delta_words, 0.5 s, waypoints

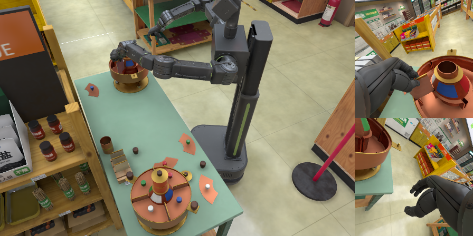R -152 997 1644, 0 100 1, -96 0 27, 34, tips 12 16 104, 20 62 105, 5 63 106, -8 34 56, -18 32 50. L -334 938 1328, 4 95 31, 92 9 -38, 0, tips 13 -35 104, 21 -44 105, 5 -44 105, -9 -36 47, -19 -35 42. Base. Camera 1170, 1 74 68, 100 -1 0

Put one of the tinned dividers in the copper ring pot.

Rt500500500i500500500m500500500l500501500 L down 15 near 1t507462473i493523487m498520486r500501500l500500500
